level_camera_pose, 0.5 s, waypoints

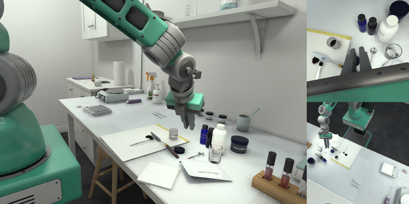R 138 237 634, 28 83 48, 86 0 -51, 10. Camera 348, 1 24 97, 100 -4 0
R534559408528583548586500449010

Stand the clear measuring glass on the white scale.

R535559408530583547584500446033
